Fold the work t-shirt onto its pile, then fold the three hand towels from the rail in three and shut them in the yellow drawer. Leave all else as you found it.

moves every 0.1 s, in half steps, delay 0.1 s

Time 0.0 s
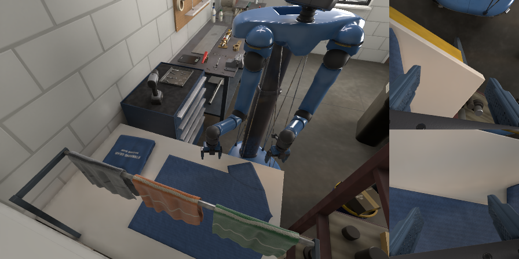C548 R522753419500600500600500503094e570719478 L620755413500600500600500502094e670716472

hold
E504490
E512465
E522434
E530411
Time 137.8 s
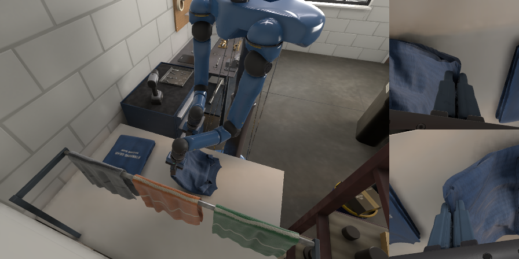C548 R484731435473596493592524469007e508694516 L467732384476597502408476531007e548692424

R463448502503492517500 L474446498503494517500
R463446502503492517500 L475446497504492515500
R463446502503492517500 L476448495506492516500
R462446499503492517500 L476448495506492516500
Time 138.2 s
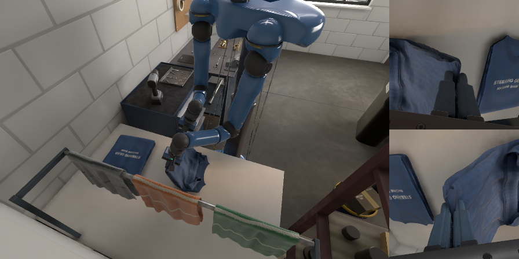C548 R476720435462592492590535474007e508694514 L462720383464593503410465526007e546692423

R461448499503490517500 L478448494504490515500
R461448499503488517500 L479448492503490517500
R462448497501488516500 L480450490503490517500
R460450496500488518500 L482450491502488514500
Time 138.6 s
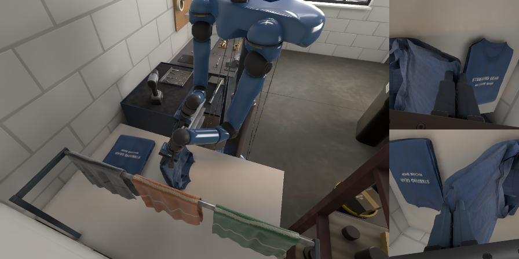C548 R468708435452587491587546482007e507693511 L457708382453588504414453518007e544691421

R458452495500486518500 L482450491502486514500
R456452494501486516500 L480452490501486516500
R456452494501486516500 L481454489501484516500
R454454493501484516500 L483456489502484514500
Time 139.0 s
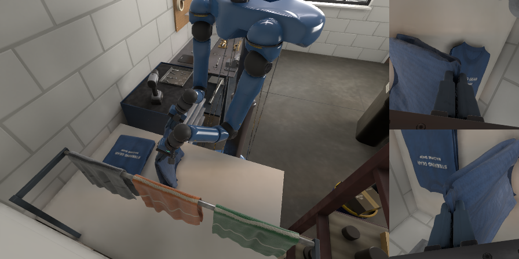C548 R457696433442580485581558492007e505692508 L452696380442581499419442508007e542690419

R453456492499484515500 L482458491502484514500
R450458493499484515500 L480460490499484515500
R450460493499484515500 L479460492499484515500
R448464492500484513500 L479464492500484513500
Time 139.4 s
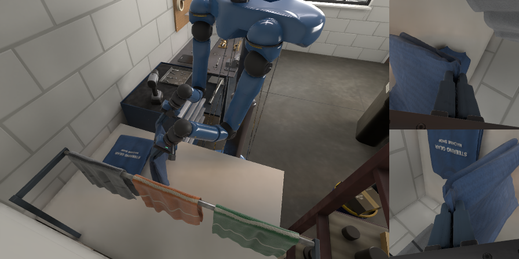C548 R448688432436574478576565500007e503692506 L449688378435575493424435499007e541690419

R447468490502484514500 L479468492501484512500
R447470490502486514500 L479468492501482512500
R445472489501486512500 L481470493501482512500
R444472488501484512500 L483474494501484512500
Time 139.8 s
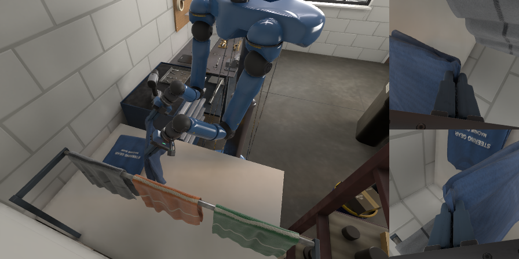C548 R436681430432568472568573510007e500691504 L444681376429569485431428490007e539689419

R446474487503484512500 L483476494499484511500
R451478487502486510500 L482478496499484511500
R454482489500488509500 L486480497500486509500
R462484491500490509500 L488484497501488507500
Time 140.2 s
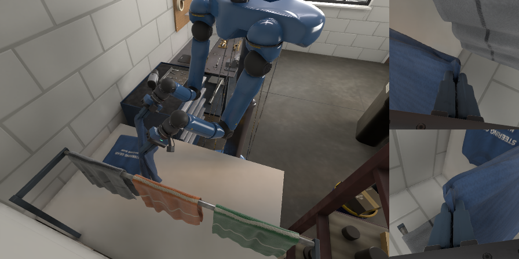C548 R424675427431563465561577518007e495690501 L440676375426563476439423482007e537689419

R475488492501492507500 L492488498499490506500
R487494496 L496494500
hold
hold
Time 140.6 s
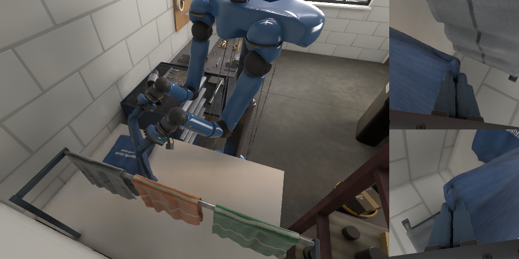C548 R418673425430560461556580522007e492689500 L437673375426560471444420478007e536688420

hold
hold
hold
hold
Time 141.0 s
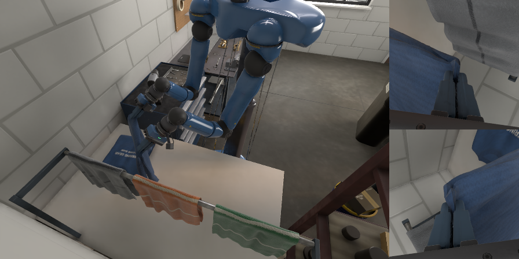C548 R418673425430560461556580522007e492689500 L438673374426560471444420478007e536688420

hold
hold
hold
hold
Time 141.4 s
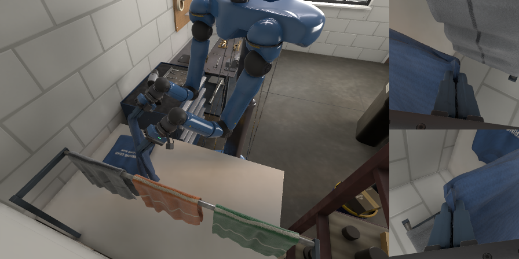C548 R418673425430560461556580522007e492689500 L438673374426560471444420478007e536688420

hold
hold
hold
hold
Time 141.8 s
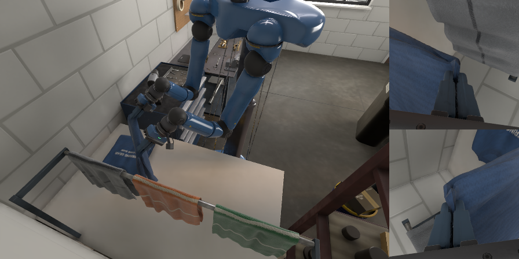C548 R418673425430560461556580522007e492689500 L438673374426560471444420478007e536688420

hold
hold
hold
hold
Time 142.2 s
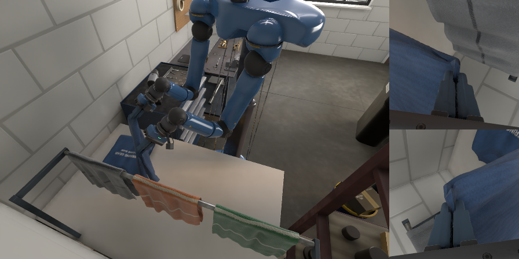C548 R418673425430560461556580522007e492689500 L438673374426560471444420478007e536688420

hold
hold
hold
hold
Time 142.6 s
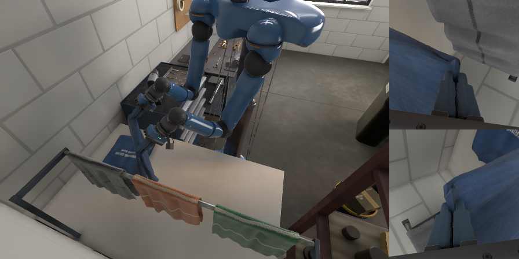C548 R418673425430560461556580522007e492689500 L438673374426560471444420478007e536688420

hold
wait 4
R493496496501498503500 L497494501501496503500
R483494494501494503500 L493490501500492504500
R473490491500492504500 L488488501498490504500
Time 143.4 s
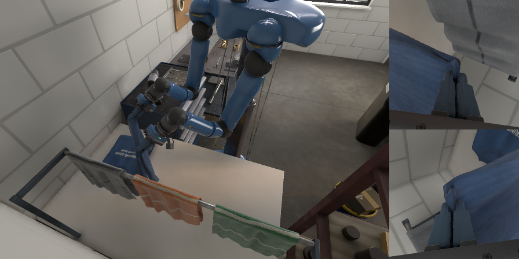C548 R417673425430560461556580522007e492689500 L437673375426560471444420477007e536688420

R465486490499490506500 L486486502497488505500
R459484489501488507500 L484484501499486506500
R457482488500488509500 L483484503499486506500
R455482487498488508500 L481484502499486506500
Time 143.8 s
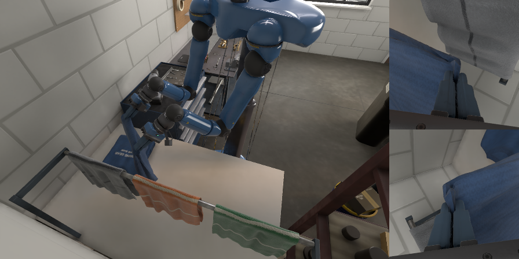C548 R408669422431557455550582527007e486686497 L434670375427557462450418473007e533687422

R455482487498486508500 L481482502498486508500
R456484485498486508500 L482482500496484507500
R456484485498488508500 L483484503497484505500
R454484484499488506500 L480484504497486505500
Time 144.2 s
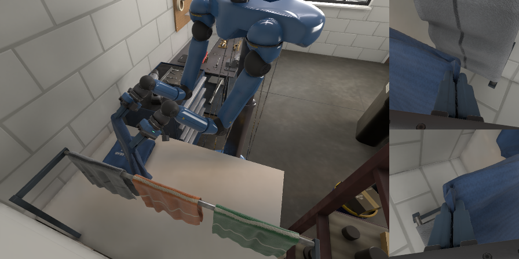C548 R400667419432553449543585530007e481685496 L430667375428553454457415470007e530686423

R454484484499488506500 L480484504497486505500
R456484485499488506500 L481486502497484505500
R457484483496486507500 L480486504497484505500
R456486481496486507500 L478486505497486505500
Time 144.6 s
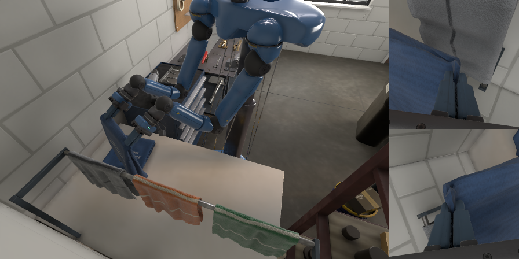C548 R389663415435550442537587533007e474681494 L426663375432549445464413467007e526684424

R456488481497488505500 L479488503497486505500
R456488481499488506500 L478488505497484505500
R458490482499486506500 L478490505498484504500
R458490482498486504500 L478488505498486504500
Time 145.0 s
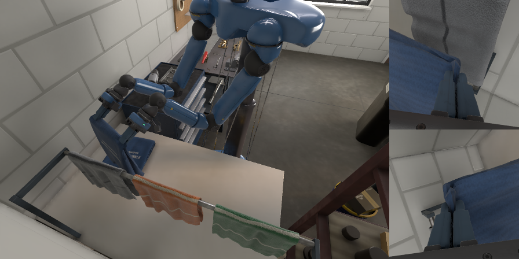C548 R378661410440546434529589536007e465675492 L420661377438545436472411464007e519681427

R457488479498488504500 L478490505498486504500
R457488479497488505500 L475490506498486504500
R459490480497486505500 L475490506498486504500
R460490478498486504500 L475490506498486504500
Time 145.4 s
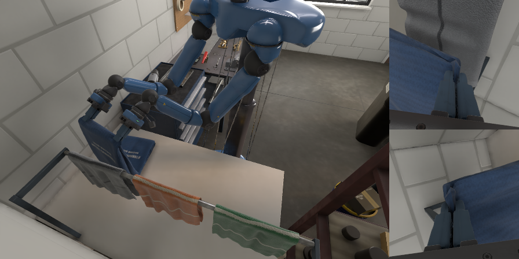C548 R368659405446543428523590537007e457668490 L414659377444543429478410463006e512677428

R458490477498488504500 L475490506498484504500
R459490475498488504500 L474490507498484504500
R459490475498486504500 L472492507498486504500
R460492476498486504500 L473492505496486503500
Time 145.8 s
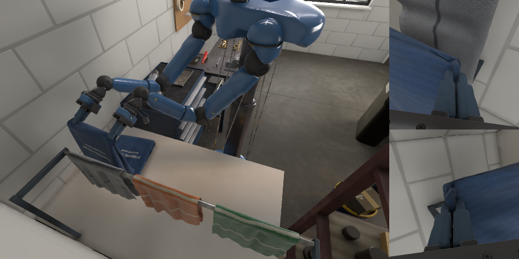C548 R360657401452541423518591537007e451661488 L409657378451541423483409462006e507673430

R460492476498488504500 L473492505497486501500
R464494478498488504500 L473494505499488502500
R468494480498490504500 L476496504501488503500
R475496483501492503500 L480496504499490502500
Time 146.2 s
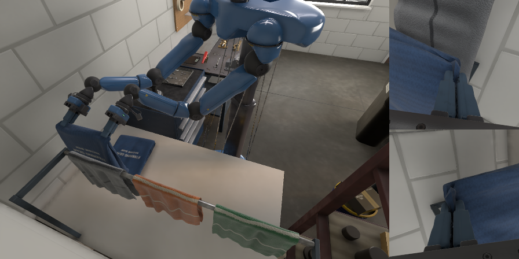C548 R350656395460539417511592538007e440645485 L402656379459539417489408462006e498664432

R483496489501494503500 L487496505499494502500
R492496494
L502496501
hold
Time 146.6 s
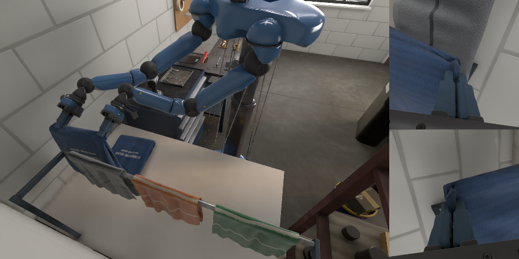C548 R346656392462539416509592538007e437637483 L399656380463539416491408462006e496662433

hold
hold
hold
R502498501
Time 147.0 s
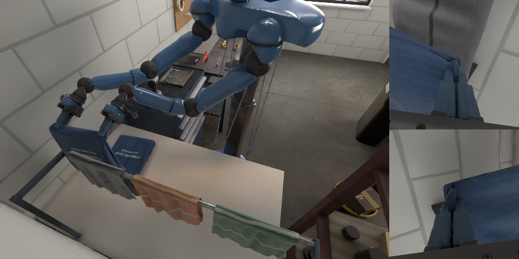C548 R347655392462539416509592538007e437638483 L399655380462539416491408462006e496662433

R504498502 L502500501
R504498500
hold
hold
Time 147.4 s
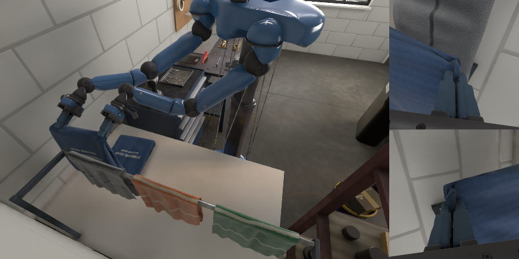C548 R347655392462539416509592538007e437638483 L399656380462539416491408462006e496662433

hold
hold
hold
hold
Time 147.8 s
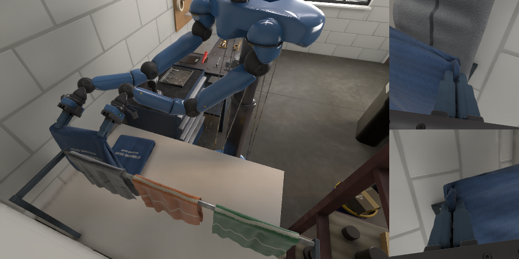C548 R347655392462539416509592538007e438638483 L399656380462539416491408462006e496662433

R502500501 L502500501
R502510501e497510501 L502510501e500512500
R500526500e498526499 L502528501e500528500
R500542500e500538500 L502542501e500540500
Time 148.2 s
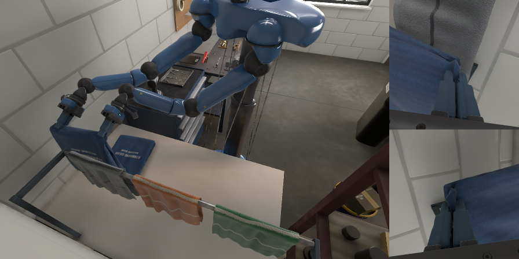C548 R347657392462539416509592538007e437639483 L399657380462539416491408462006e496663433

R500548500e500540500 L500548500e502542501
R500542500e500538500 L500542500e500540500
R500534500e500538500 L502534501e500538500
R502534501e500538500 L504534502e498538499
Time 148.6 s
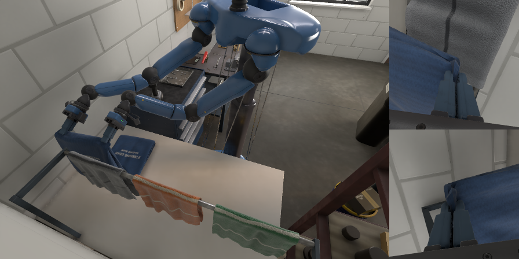C548 R347668392462539416509592538007e438650483 L399668380463539416491408462006e496674433

R502534501e499538502 L502536501e500538500
R502536501e499538502 L502536501e498538499
R502534501e499538502 L503532499e498536499
R500524500e500534500 L502522501e496532500
